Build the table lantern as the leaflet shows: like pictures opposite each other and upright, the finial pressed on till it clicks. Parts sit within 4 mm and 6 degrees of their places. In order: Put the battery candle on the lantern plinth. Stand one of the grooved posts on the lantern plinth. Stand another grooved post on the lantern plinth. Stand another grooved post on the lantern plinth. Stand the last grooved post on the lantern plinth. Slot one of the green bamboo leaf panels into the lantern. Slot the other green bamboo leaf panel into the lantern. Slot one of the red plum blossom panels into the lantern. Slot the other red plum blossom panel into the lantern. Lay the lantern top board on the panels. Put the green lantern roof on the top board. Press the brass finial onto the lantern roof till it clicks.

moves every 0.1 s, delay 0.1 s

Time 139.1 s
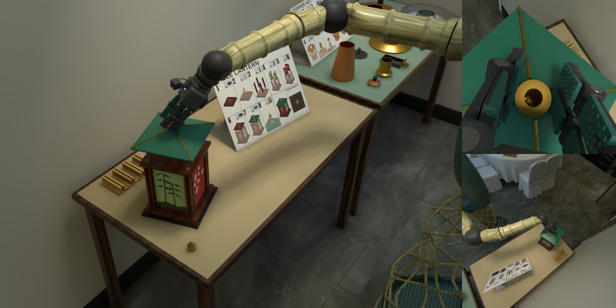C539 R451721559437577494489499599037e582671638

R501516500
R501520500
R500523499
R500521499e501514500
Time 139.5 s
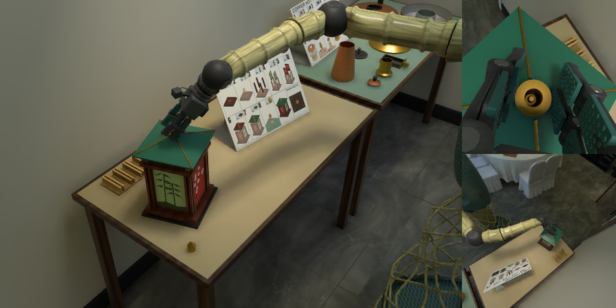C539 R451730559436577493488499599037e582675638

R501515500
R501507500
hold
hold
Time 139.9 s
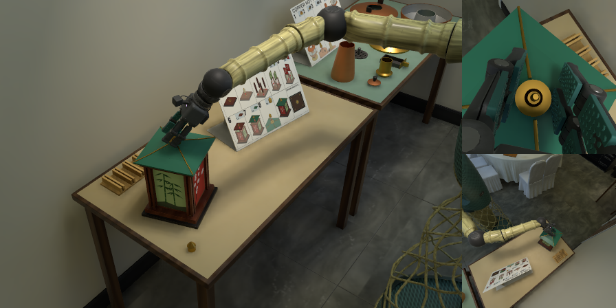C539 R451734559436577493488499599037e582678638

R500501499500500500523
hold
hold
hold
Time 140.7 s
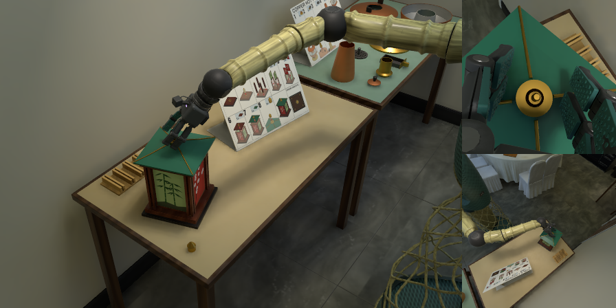C539 R452733559436577493488499599061e582677638

R522475499
R537478496500500500500
R547482492499501501500
R552489487e514495522
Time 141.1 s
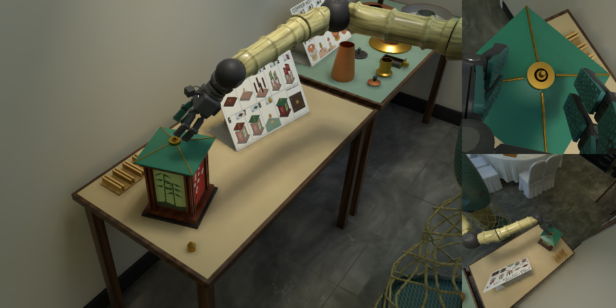C539 R466723557435576494489499599070e587671647

R552500479500501500500e510500515
R549510472500501500500
R539522467500502501500
R528535463
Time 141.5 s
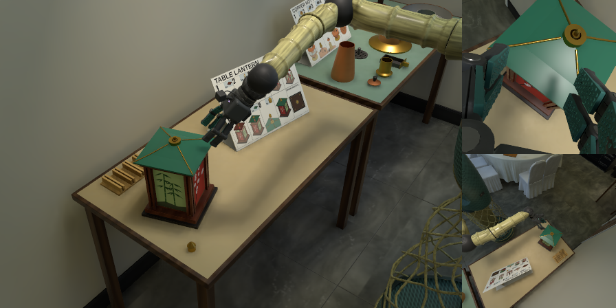C539 R487727546434575495491499600070e589673650

R514543461500501500500e485525476
R503546462500501501500e484531471
R495547464500502501500
R489546466499502502500
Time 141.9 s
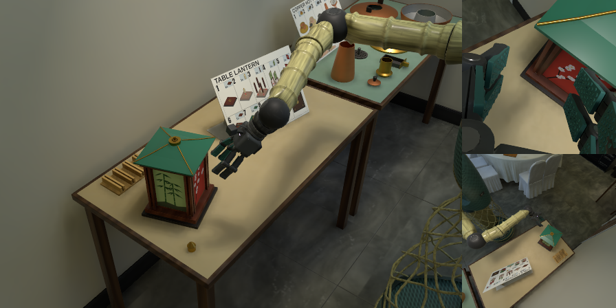C539 R489746530433574496493499600070e582684638

R484547468
R480547470500501502500
R478546472
R477546473500501502500
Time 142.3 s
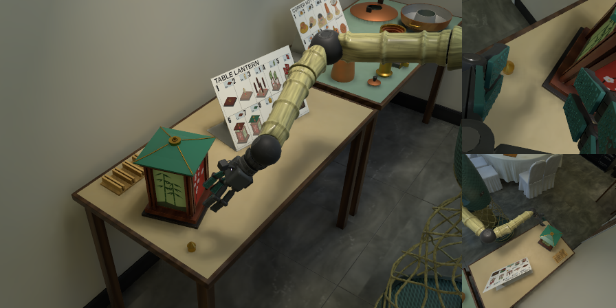C539 R481767517432573497495499600070e576696621

R475544476e494531461
R476543479
R481534486
R487522492
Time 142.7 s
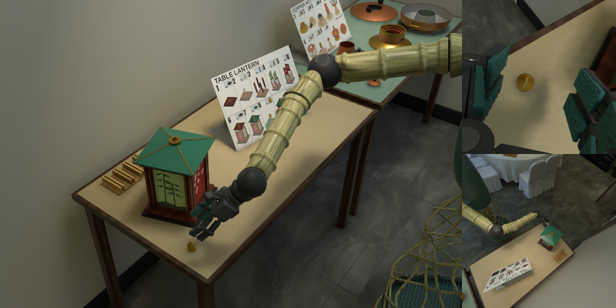C539 R471785508431572498496499600070e574708605

R494511497
hold
hold
R496507500499500500486
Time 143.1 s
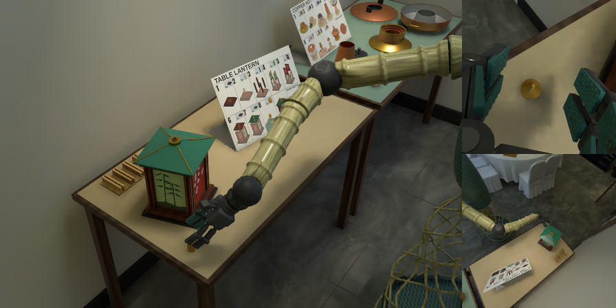C539 R469788507431572498496499600070e574709603

R492515499
R492521499
R493521500
R495518500
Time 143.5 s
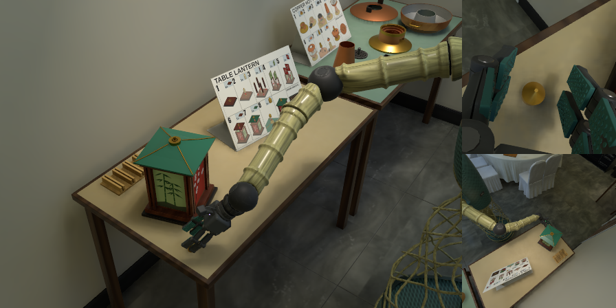C539 R466796507431572497496500600056e575714598

R496513499
R499508500
R500503500
hold
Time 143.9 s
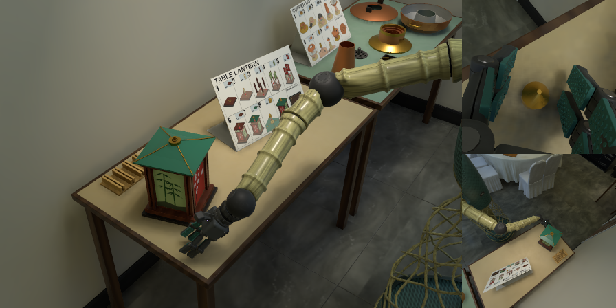C539 R465800507431572497496500600056e575716596

R500499500500500500460
R500500500500500500460
R500500500500500500460
R500500500500500500463
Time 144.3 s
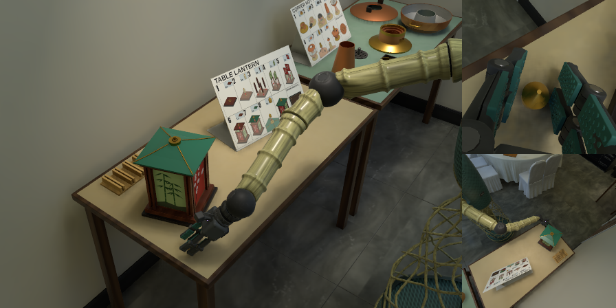C539 R465800507431572497496500600026e575716596

hold
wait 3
R502487501
R505473503
R513460508
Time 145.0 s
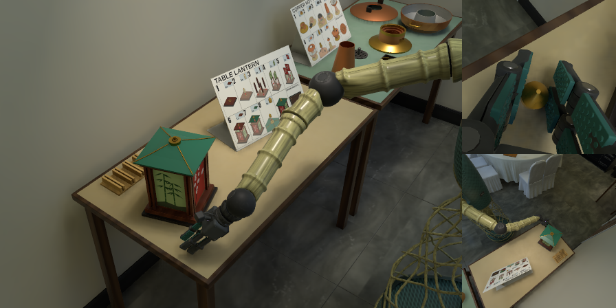C539 R465796507431572497496500600026e575713599

R521452512e500476535
R525447517
R526446520
R525446521
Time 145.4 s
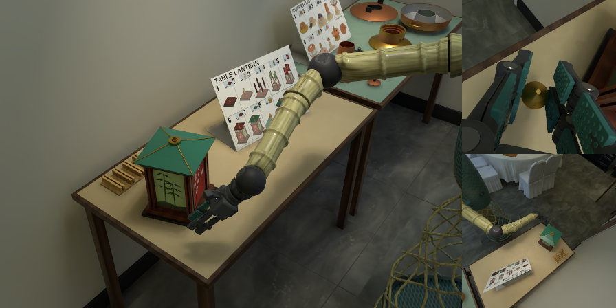C539 R475775513430572497496500600026e575701616

R524446522
R522446524e509470535
R519446526e511472534
R515446529
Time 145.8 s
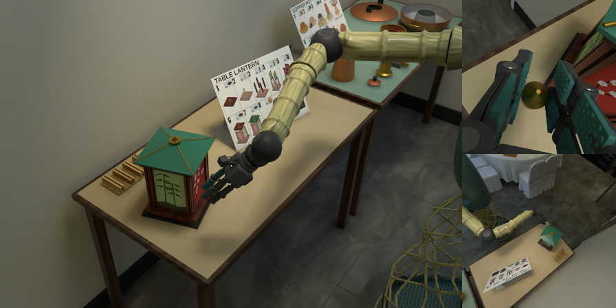C539 R486749524430572497496500600026e580688632

R511446531
R505446533
R497448534
R484454537
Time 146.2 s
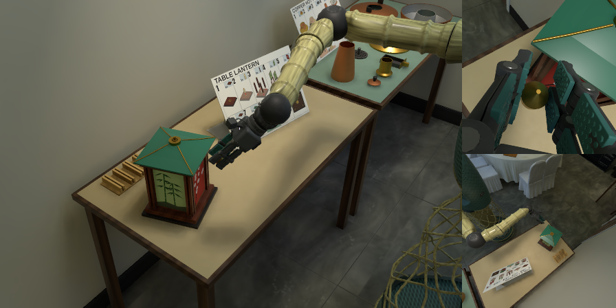C539 R489729537430572497496500600026e586674645

R473461538e510482515
R460474536e504492506
R452488532e498498497
R449504525e494504491
